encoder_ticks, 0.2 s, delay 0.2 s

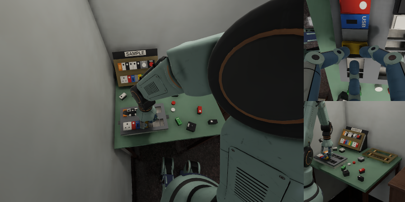R joints -43 20 121 -8 36 64, 254 272 70, -8 -2 -100, 96 -25 -7, 20, tips 0 -18 147, 16 9 146, -15 9 147. Torso joints 215. Base. Camera 41 219 666, 49 7 -87, 13 -99 0
1558,2270,3430,1956,2461,2779,20,0,-18,147,16,9,146,-15,9,147,215,0,0,2048

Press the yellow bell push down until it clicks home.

1561,2303,3432,1948,2426,2788,20,0,-18,147,16,9,147,-15,9,147,215,0,0,2048
